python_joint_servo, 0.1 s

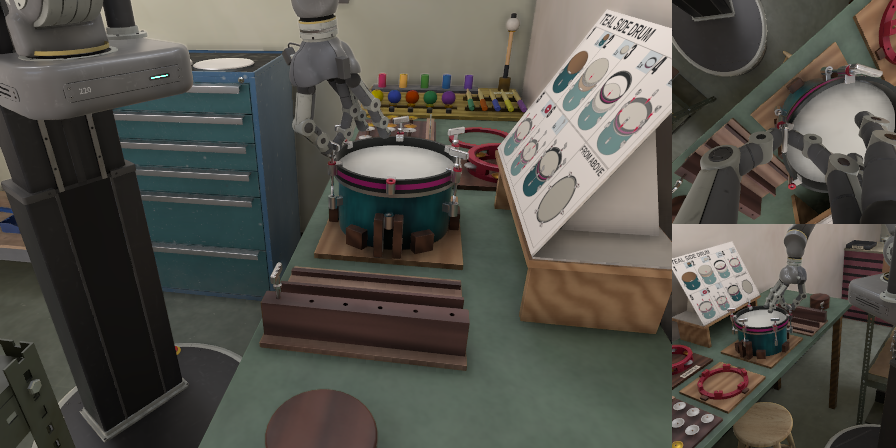R joints -10 25 30 129 -27 29 -32, 389 273 189, 2 10 -99, 19 98 11, 2, tips 0 -13 175, 30 96 176, 0 12 177, -30 98 175. Torso joints 891. Base. Camera 954 -342 468, -59 65 -47, 75 66 -2
arm.servo_j([-0.183, 0.440, 0.515, 2.256, -0.463, 0.509, -0.557])
arm.gripper.move(0.002)
arm.move_thumb(0.000, -0.013, 0.175)
arm.move_index(0.030, 0.096, 0.176)
arm.move_middle(0.000, 0.012, 0.177)
arm.move_ring(-0.030, 0.098, 0.175)
torso.move(0.891)
base.move(0.000, 0.000, 0.000)

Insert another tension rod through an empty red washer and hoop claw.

arm.servo_j([-0.335, 0.404, 0.373, 2.271, -0.406, 0.468, -0.187])
arm.gripper.move(0.000)
arm.move_thumb(0.000, 0.000, 0.170)
arm.move_middle(0.000, -0.009, 0.168)
arm.move_ring(-0.030, 0.098, 0.176)
